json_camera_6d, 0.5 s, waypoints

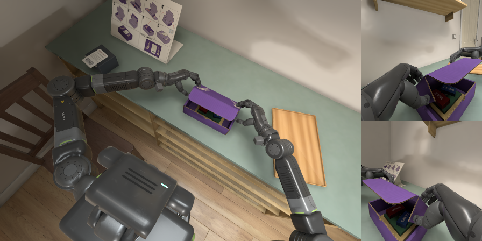R 250 -37 759, -56 -17 81, 18 -98 -8, 44, tips 15 18 124, 21 77 126, 4 76 126, -12 76 122, -27 78 110. L 59 -143 796, 65 49 58, -69 71 17, 44, tips 15 -17 124, 21 -76 125, 4 -76 125, -13 -76 122, -27 -78 109. Base. Camera 1602, 5 -40 -91
{"right": {"position": [0.250, -0.037, 0.759], "rotation": [-0.807, -0.103, -0.581, 0.184, -0.979, -0.082], "gripper": 0.044, "thumb": [0.015, 0.018, 0.124], "index": [0.021, 0.077, 0.126], "middle": [0.004, 0.076, 0.126], "ring": [-0.012, 0.076, 0.122], "little": [-0.027, 0.078, 0.110]}, "left": {"position": [0.059, -0.143, 0.796], "rotation": [0.326, 0.511, -0.795, -0.688, 0.705, 0.171], "gripper": 0.044, "thumb": [0.015, -0.017, 0.124], "index": [0.021, -0.076, 0.125], "middle": [0.004, -0.076, 0.125], "ring": [-0.013, -0.076, 0.122], "little": [-0.027, -0.078, 0.109]}, "base": [0.000, 0.000, 0.000]}

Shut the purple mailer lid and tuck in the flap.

{"right": {"position": [0.247, -0.029, 0.769], "rotation": [-0.813, -0.093, -0.574, 0.180, -0.979, -0.095], "gripper": 0.041, "thumb": [0.015, 0.018, 0.124], "index": [0.021, 0.074, 0.125], "middle": [0.004, 0.075, 0.125], "ring": [-0.012, 0.076, 0.122], "little": [-0.027, 0.078, 0.110]}, "left": {"position": [0.057, -0.135, 0.806], "rotation": [0.323, 0.529, -0.785, -0.687, 0.701, 0.189], "gripper": 0.043, "thumb": [0.015, -0.018, 0.124], "index": [0.021, -0.075, 0.125], "middle": [0.004, -0.075, 0.126], "ring": [-0.013, -0.076, 0.122], "little": [-0.027, -0.079, 0.109]}, "base": [0.000, 0.000, 0.000]}
